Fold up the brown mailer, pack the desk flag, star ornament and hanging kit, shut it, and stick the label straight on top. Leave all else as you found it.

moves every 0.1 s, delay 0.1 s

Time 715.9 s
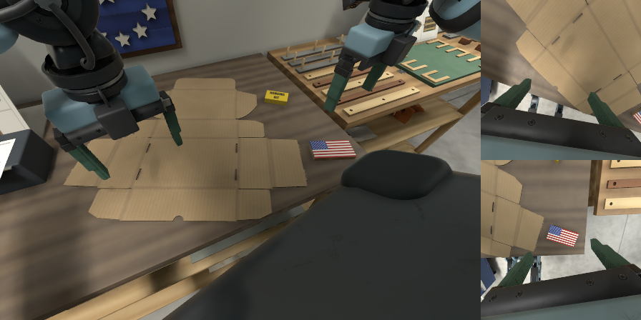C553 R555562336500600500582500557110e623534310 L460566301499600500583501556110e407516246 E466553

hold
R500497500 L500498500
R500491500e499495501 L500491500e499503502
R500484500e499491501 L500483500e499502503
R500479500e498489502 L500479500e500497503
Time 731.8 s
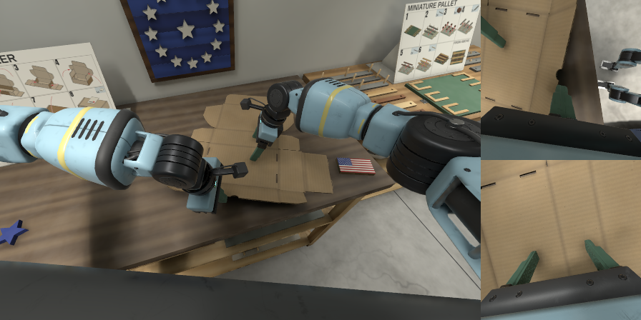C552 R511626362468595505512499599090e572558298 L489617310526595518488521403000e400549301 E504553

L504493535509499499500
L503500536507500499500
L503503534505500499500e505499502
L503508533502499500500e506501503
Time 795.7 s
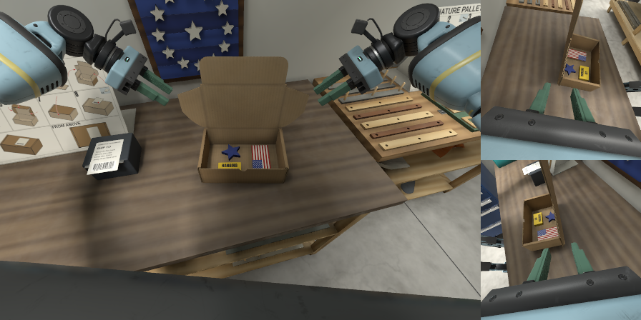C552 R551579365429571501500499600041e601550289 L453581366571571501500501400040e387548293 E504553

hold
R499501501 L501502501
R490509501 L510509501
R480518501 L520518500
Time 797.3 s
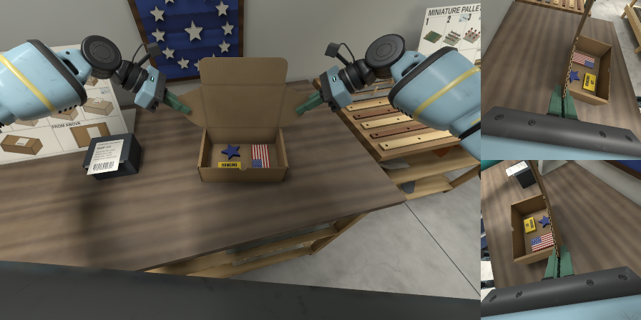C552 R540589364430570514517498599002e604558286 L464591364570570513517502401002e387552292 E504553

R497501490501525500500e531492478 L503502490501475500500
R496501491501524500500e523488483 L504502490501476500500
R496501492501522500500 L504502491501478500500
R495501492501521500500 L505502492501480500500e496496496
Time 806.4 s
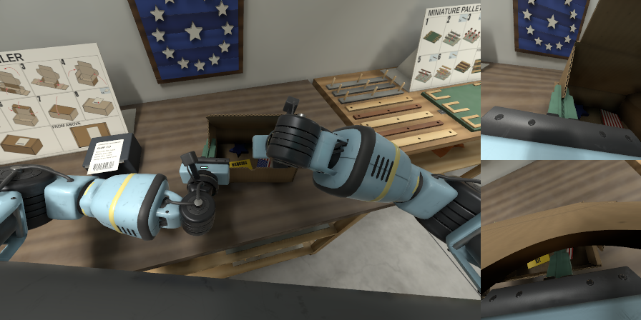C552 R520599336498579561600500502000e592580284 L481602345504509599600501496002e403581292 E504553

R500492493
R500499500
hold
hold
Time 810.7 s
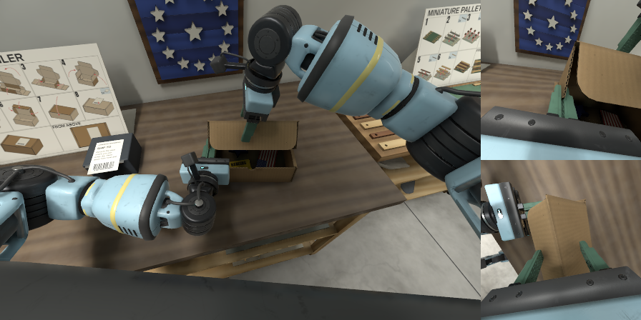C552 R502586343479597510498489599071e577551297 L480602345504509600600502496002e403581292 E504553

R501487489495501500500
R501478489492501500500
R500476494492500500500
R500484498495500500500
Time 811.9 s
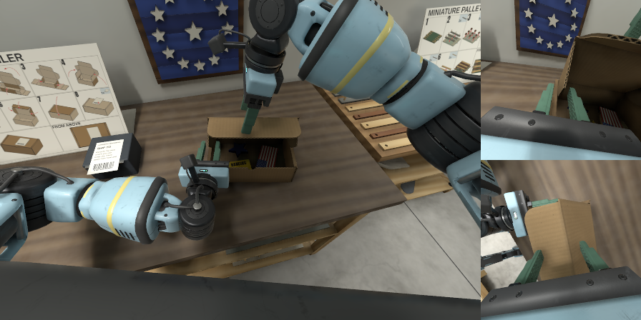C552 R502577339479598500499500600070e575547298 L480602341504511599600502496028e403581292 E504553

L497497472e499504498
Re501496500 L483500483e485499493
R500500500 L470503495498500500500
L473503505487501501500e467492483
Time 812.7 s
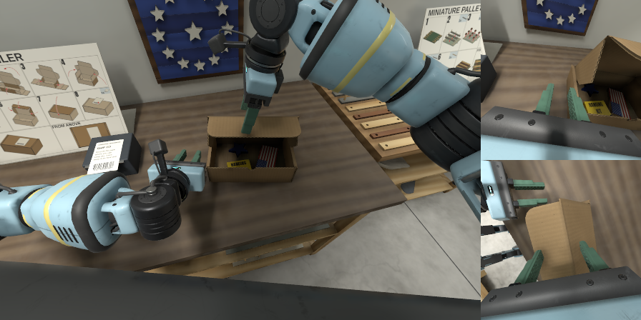C552 R502577339479598500499500600070e575546298 L468602335507547588600503491028e388579283 E504553

L492501509470510504500e496497498
L496503507471520505500e497497499
L500502507474530506500e495488503
L505502505482537505500
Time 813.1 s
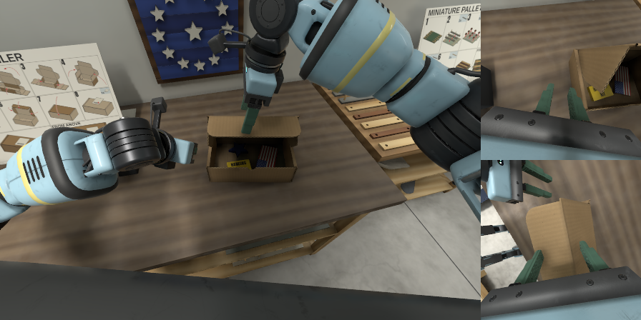C552 R502577339479598500499500600070e575546298 L465603339519580557594502466028e385578281 E504553

L508501503490541503500
L510502501496544501500
L511502500499544499500
L513503499500544499500
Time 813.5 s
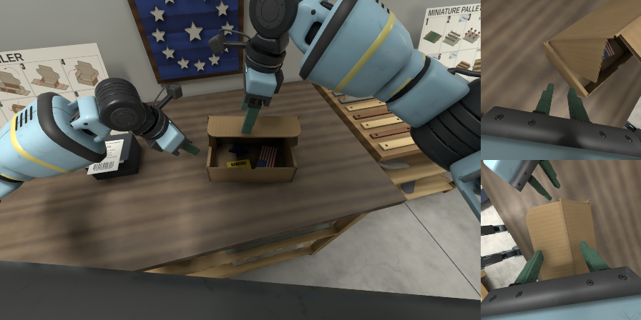C552 R502577339479598500499500600070e575546298 L469604340541587527556499417028e384572283 E504553

L514504499501543499500
L515510499501532499500
L516516500501520499500
L511518500500510500500
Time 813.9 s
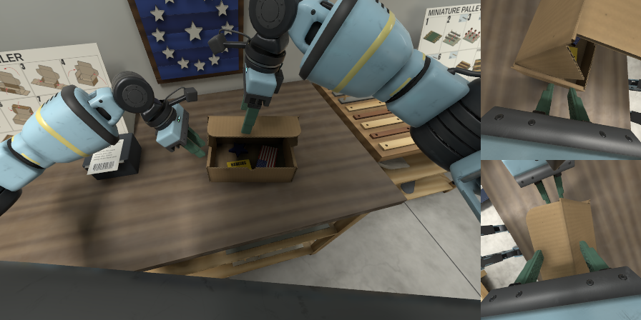C552 R502577339479598500499500600070e575546298 L475607340550586502506499400028e390573288 E504553

L503516500
L499511500
hold
hold
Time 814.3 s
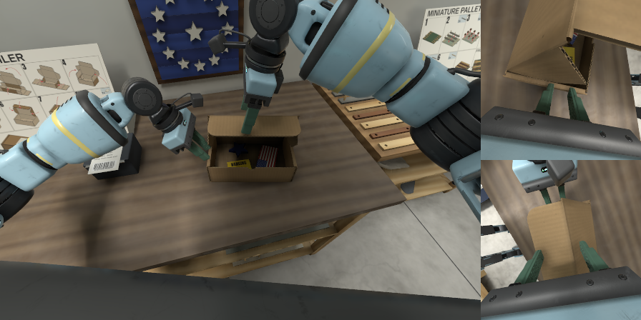C552 R502577339479598500499500600070e575546299 L477610341551586500500500400028e393575290 E504553

hold
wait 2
R501501502
R501501503
hold
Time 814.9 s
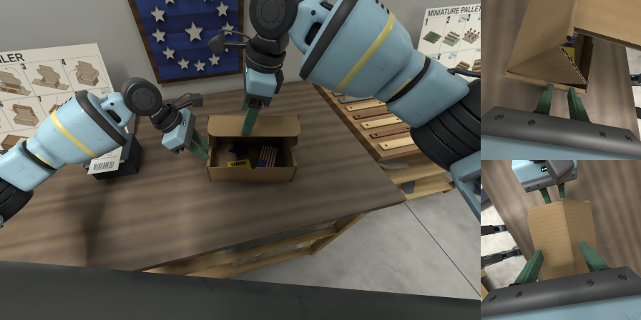C552 R502577339479598500499500600070e576546298 L477610341552586500500500400028e393575290 E504553

R500501502
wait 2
R498503509501500500500
R496506515502501500500
R497510513504501500500
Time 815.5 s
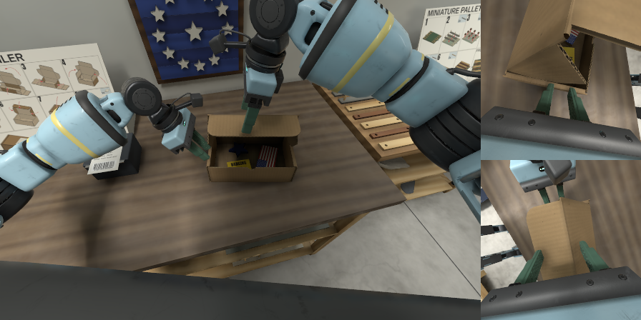C552 R502577341479598500499499600070e575546299 L477610341552586500500500400028e393575290 E504553

R498514507506500500500
R500516506508500500500
R500517505509500500500
R500523500508500500500
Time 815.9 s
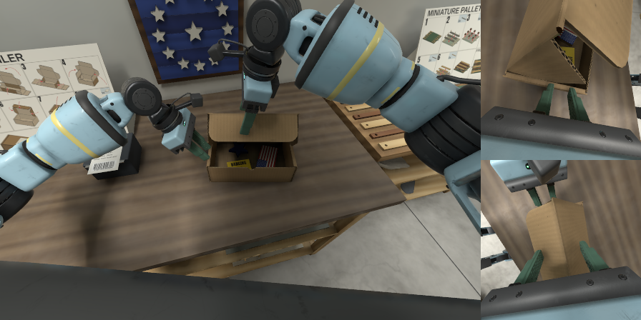C552 R501582344479597508500491600071e575548298 L477610341552586500500500400028e393575290 E504553

R500530495506500500500
R500532493505500500500
R500532493505500500500
R500528495
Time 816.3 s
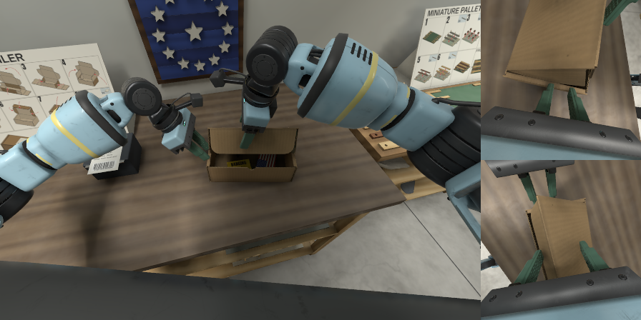C552 R501593342479596517500482598071e580555297 L477610341552586500500500400028e393575290 E504553

R500523497499500500514
R500511496489500500500
R501503494479500500500 L497509499500499502503
R500503494479500500500e485498503 L483494496501500502500
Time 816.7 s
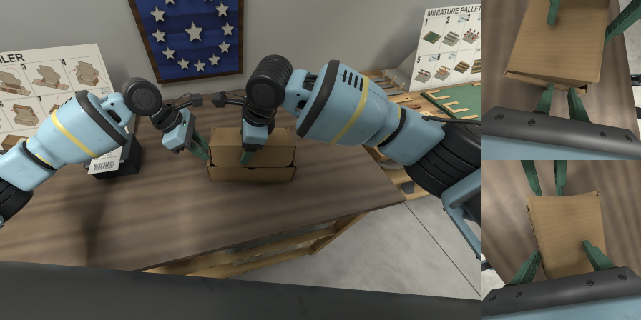C552 R501601340479597514500486599085e580560296 L477610341552586500500500400028e393575290 E504553

R500511494484500500500e488501502 L466479492504500502500
R500518495489500499500 L455475488512498502500
R500516497492500500500 L449488482519496503500
R500512498495500500500 L447497479522495503500e446479442
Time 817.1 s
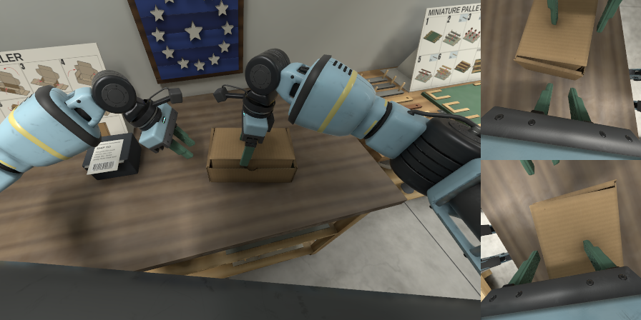C552 R501603337479597491500509600084e574560296 L464603337550586508501509400031e381571282 E504553

R501505500498501500460 L447499478523495503500e449470435
R506483503503508499460 L447499478524495503500
R513464506506516499460 L449499478523496503500
R517467509506520499467 L456498480520497502500
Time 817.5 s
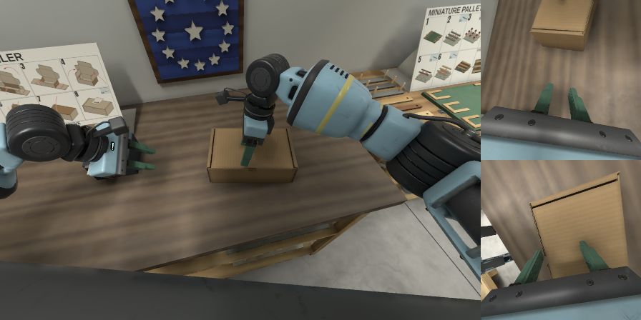C553 R503603337479597490505511599063e575560296 L441602327544580541508543410031e359558254 E504553

R518486509503521499500 L462499483517497502500
R517494511502521500500 L465500486516497502500e496461462
R515495510501519500500 L469500488514497502500e499475467
R514497508501517499500 L472499488513498501500e500487467
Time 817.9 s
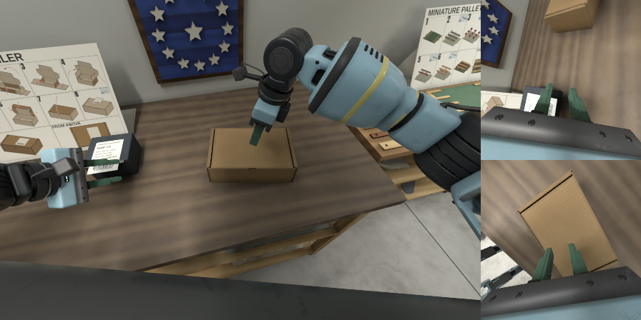C552 R510594341479598503535505593030e583556295 L423602320539566564510566426031e353538232 E504553

R513498507501516499500 L474500488512498501500
R514498508501517500500 L476500490511498502500
R519498511501523500500e512496497 L485501493506499501500
R524497513502530499500
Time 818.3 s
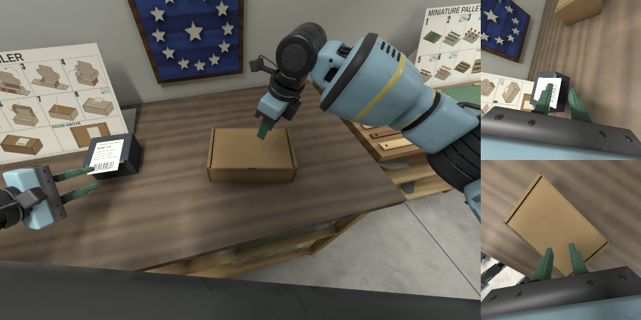C552 R516592345481598510558503581030e587556294 L412601315536554576511579439031e353535218 E504553

R527495515502533499500
R526496515502532499500
R526496515502533499500
R525496514502531499500
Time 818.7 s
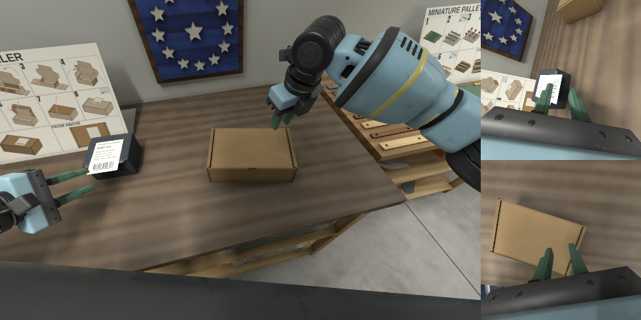C552 R527590351489597520589501546030e592554293 L411601314536553577512579440031e353535216 E504553

R516498509501519500500
hold
hold
hold
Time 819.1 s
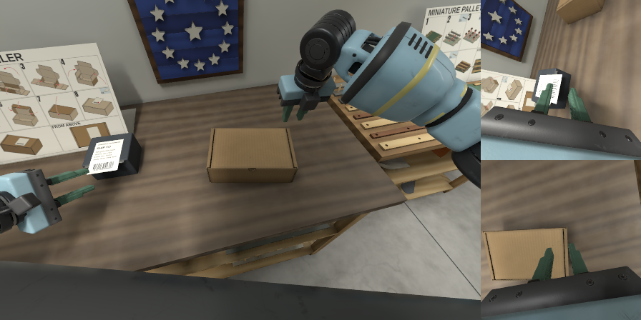C552 R534589355495597524598501517030e593553292 L411601314536553577512579440031e353535216 E504553

hold
hold
R499500498
hold
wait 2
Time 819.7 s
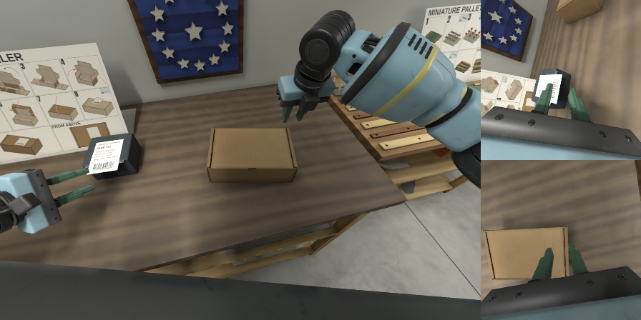C552 R534589355495597524598500518030e593553292 L411601314536553577511579440031e353535216 E504553

R484504483500504500520e497500501
R468508466499507499500
R462509460499508499500 L499500500
R464511462498508500500
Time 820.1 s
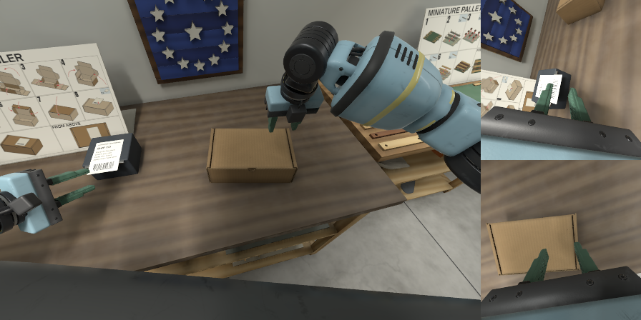C552 R525592345498597523599500511050e592554293 L411602314536553577511579440031e353535216 E504553

R468518467498507500500
R475526473499506500500
R486524485
R495518495499501500500
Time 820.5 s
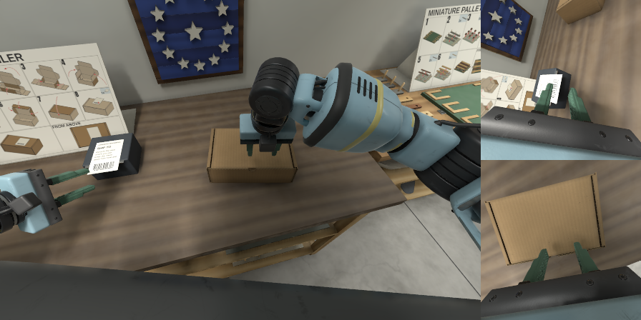C552 R512601332500598521600500501050e585560294 L411602314536553577512579440031e353535216 E504553

R500513500
R500512500e502503499
R500512500
R500511500
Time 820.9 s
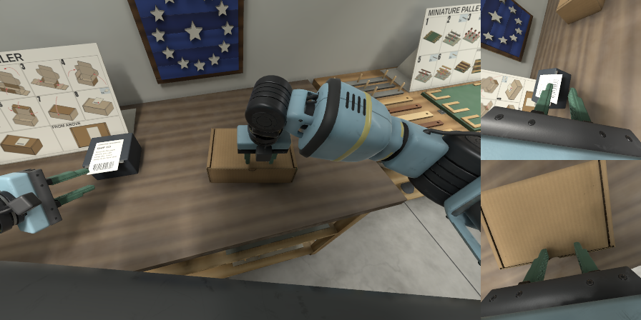C552 R512606331500598521600500500050e584563293 L411601314536553577511579440031e353535216 E504553

R500506500
R501499501500500500480
R506478506500499500500
R513458514501497500500
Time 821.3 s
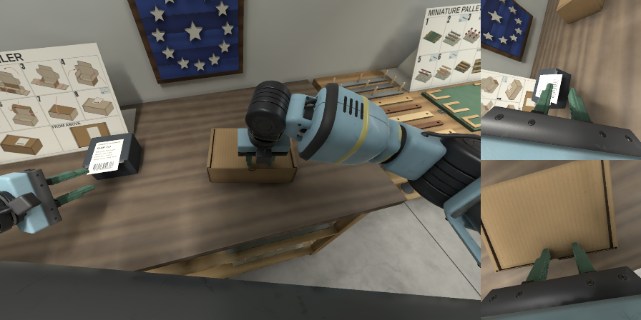C552 R512607332500598520600500501036e584564293 L411601314536553577511579440031e353535216 E504553

R527461527501494500500
R539476538501491500500
R544484544502491501500e523485494
R542486541502492501500
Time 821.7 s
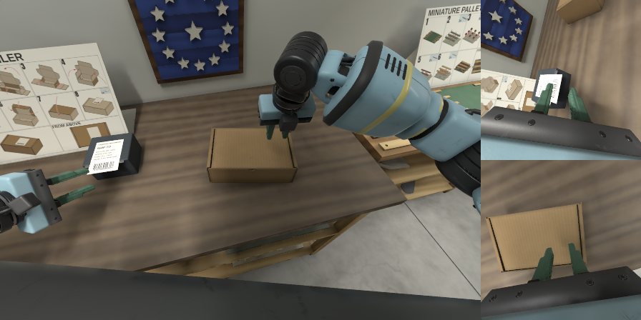C552 R525592345497597523599500511030e590556293 L411601314536553577511579440031e353535216 E504553

R526491525501495500500
R508497508
hold
hold
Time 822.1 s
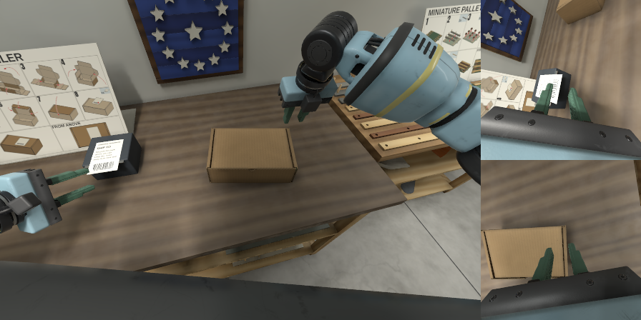C552 R535589354495597523599500517030e595553292 L411601314536553577512579440031e353535216 E504553

L499507505505500501500
L497513509510499502500
L497515511512499503500e499529504
Re500501500 L498514511511500503500e500521508
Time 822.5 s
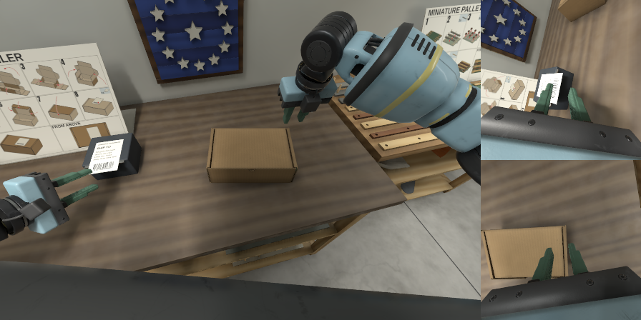C552 R534589354496597524599500517030e595553292 L410605317534546582510585448031e353541216 E504553

L499510513509501502500e500513512
L497505517506501501500e499504519
L496505518e499499521
L496502518500500500469e499498519
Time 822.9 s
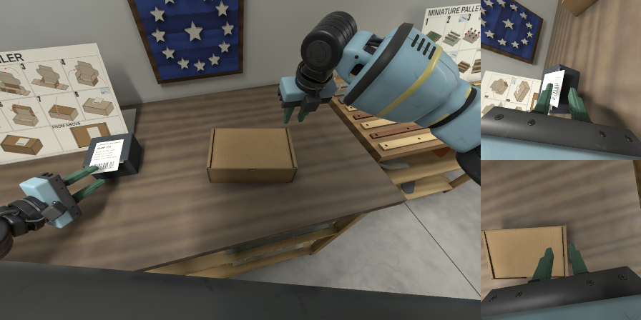C552 R534589354496597524599500517030e595553292 L409609323534537587508590458031e353547222 E504553

L498498511e500498511
L499496503
L500494500
L500496499
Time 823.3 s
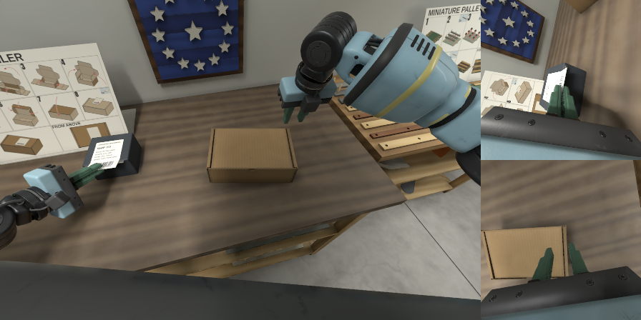C552 R534589354496597524599500517030e594553292 L408607328534536587508591459000e352547226 E504553

R500500500
hold
L500500498
hold
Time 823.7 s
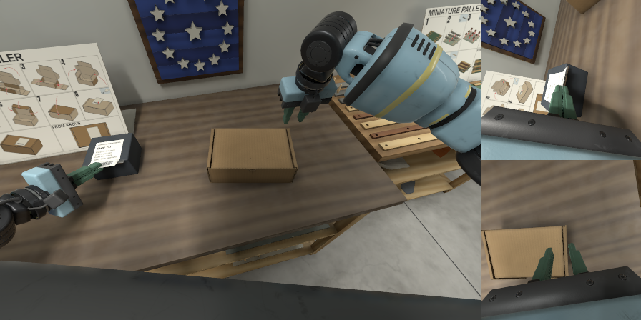C552 R535589354496597524599500517030e595553292 L408607328533537587508591458000e352546226 E504553

L500499498
L500494499497500500500
L499488500494499499500
L499484500492499498500
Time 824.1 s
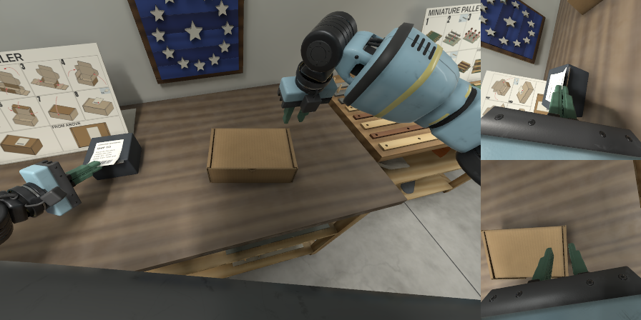C552 R535589354496597524599500517030e595553292 L408605328533539586509589456000e352546225 E504553

L500481501493500498500
L500477500494501499500
L501474499494500499500
L505466502498500500500
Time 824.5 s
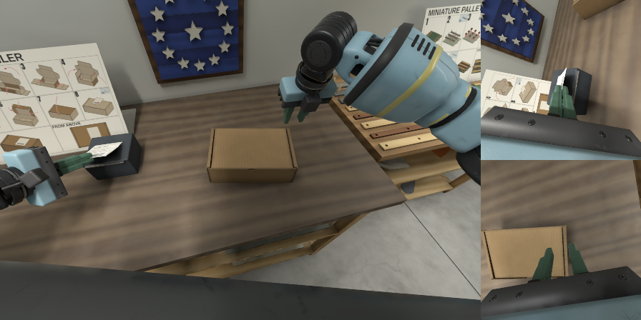C552 R535589354496597524599500517030e595553292 L408596327534547581510584447000e353539223 E504553

L511458508503500501500
L526468516505499501500
L543486524505498500500
L552497528505498500500
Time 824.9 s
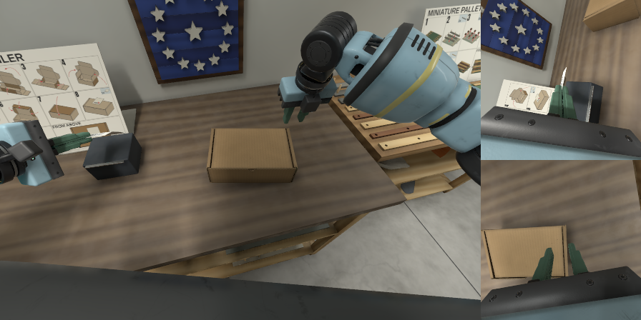C552 R535589354496597524599500517030e594553292 L416583332533545583510586450000e353535226 E504553

L555500528504497501500
L556503525503498501500
L556504522503499500500
L557504518504499500500
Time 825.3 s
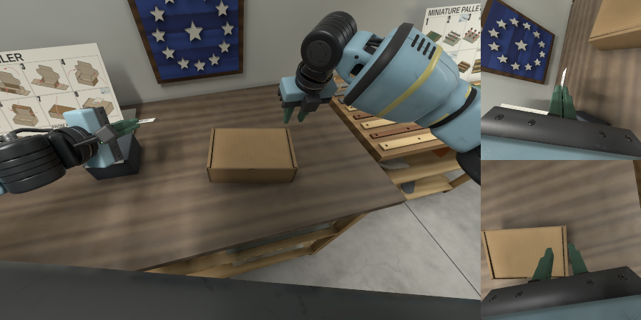C552 R535589354496597524599500517030e595553292 L440583344530541586510589455000e357553252 E504553

L559505514504501501500
L560507508504503501500
L559508502504504501500
L560509495504506500500
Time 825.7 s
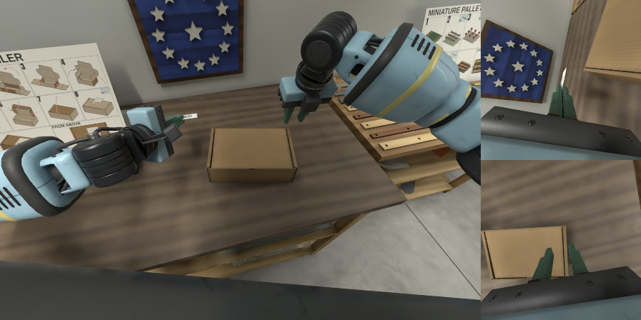C552 R535589354496597524599500517030e595553292 L466585349532536588508591460000e373570273 E504553

L559509490505507500500e539524524
L558510486505508501500e539521520
L558510485505508501500e540521516
L557510484504508501500e540519513
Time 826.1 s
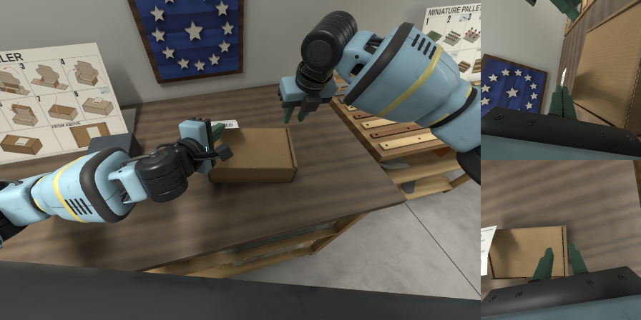C552 R535589354496597524599500517030e595553292 L492589344541530586503594466000e391581285 E504553

L556510483504509500500e540517510
L537506489503506500500
L514503495
hold
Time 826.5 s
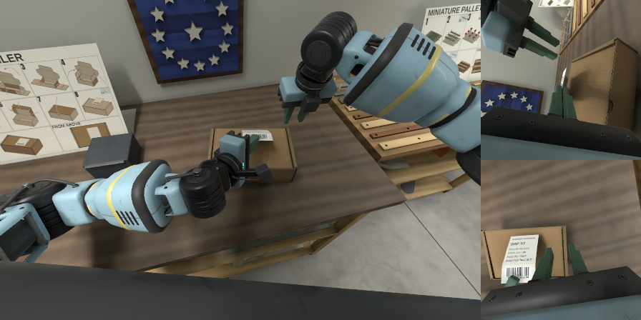C552 R534589354496597524599500517030e594553292 L511593338549526583500596471000e407589289 E504553

hold
hold
hold
R479505503499503500500 L499514496500502500500
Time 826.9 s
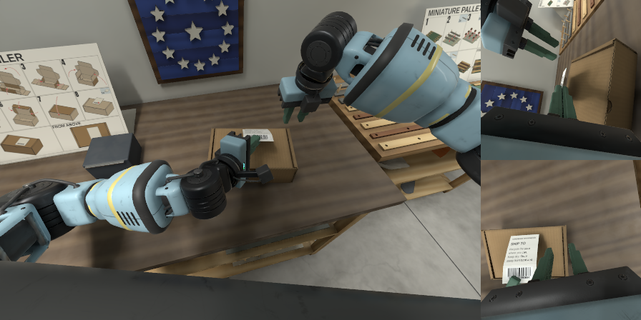C552 R535589354496597524599500517030e595553292 L511593338549526583500596470000e408589289 E504553

R457511505498507500500 L498527492500503500500
R447515505498508499500 L497527492
R453518505498507499500 L499519494
R469528503499505500500e469508505 L501511496
